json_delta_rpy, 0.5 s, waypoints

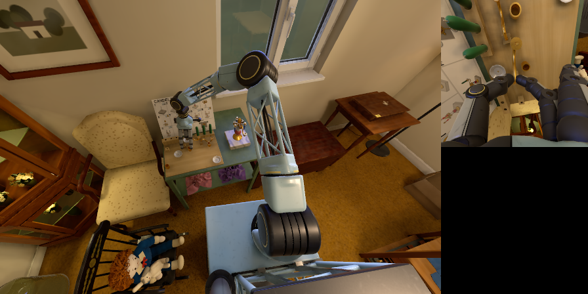R 722 325 916, -4 0 -100, -99 13 4, 1, tips 0 -13 175, 30 103 173, 0 12 177, -30 99 175. Base. Head -7 54. Camera 12 194 1740, 58 -7 -81, -13 -99 0

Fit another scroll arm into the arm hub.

{"arm": {"position": {"x": 6.8, "y": -59.1, "z": 39.8}, "rotation": {"roll": -1.0, "pitch": 0.6, "yaw": -42.7}, "grip": 0.00, "thumb": {"thumb_x": 0.0, "thumb_y": 20.8, "thumb_z": -10.6}, "index": {"index_x": 0.0, "index_y": 5.4, "index_z": -4.1}, "middle": {"middle_x": 0.0, "middle_y": -30.4, "middle_z": -16.6}, "ring": {"ring_x": 0.0, "ring_y": -0.4, "ring_z": 0.2}}}
